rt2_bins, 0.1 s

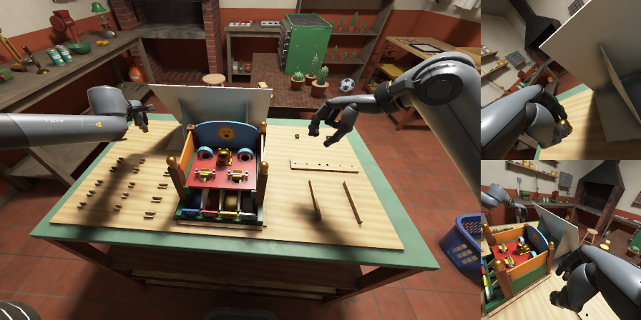R 511 -186 248, -20 36 -91, 88 48 0, 30, tips 17 23 123, 26 70 125, 6 70 125, -13 40 66. L 677 391 147, 20 7 -98, -91 -35 -21, 10, tips 16 -34 122, 25 -59 124, 6 -62 125, -14 -43 56. Base. Head 3 46. Camera 130 4 541, 70 3 -72, 5 -100 0

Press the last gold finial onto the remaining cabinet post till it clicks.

0 128 128 128 128 128 128 176 128 128 128 128 128 128 128 128 128 128 128 128 117 113 137 127 127 121 255 128 127 128 128 129 128 128 128 128 128 128 128 128 128 128 128 128
